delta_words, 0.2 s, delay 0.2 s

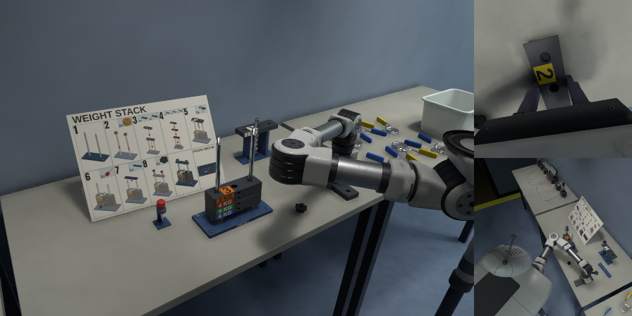R 354 637 988, 1 100 1, 86 -1 51, 50. Base. Camera 652, 2 49 87, 100 -4 0

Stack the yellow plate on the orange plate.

R left 18 up 47 near 18 ccw 5 close 10 B500500500
